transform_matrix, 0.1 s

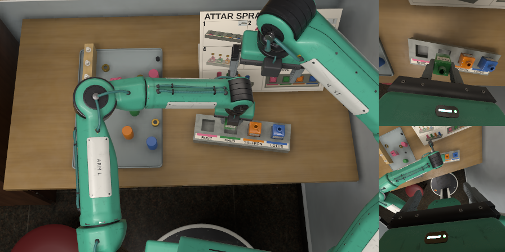R 490 -47 561, 0 1 -100, 0 -100 -1, 110. L 546 -20 102, -1 1 -100, -1 -100 -1, 38. Base. Camera 101 60 1344, 32 3 -95, 11 -99 0
right matrix: 1.000 -0.001 0.003 0.490 -0.001 -1.000 0.007 -0.047 0.003 -0.007 -1.000 0.561; gripper: 0.110
left matrix: 1.000 -0.014 -0.006 0.546 -0.014 -1.000 0.007 -0.020 -0.006 -0.006 -1.000 0.102; gripper: 0.038
base: 0.000 0.000 0.000

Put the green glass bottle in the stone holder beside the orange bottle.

left matrix: 1.000 -0.008 -0.008 0.547 -0.008 -1.000 0.008 -0.027 -0.008 -0.008 -1.000 0.084; gripper: 0.026
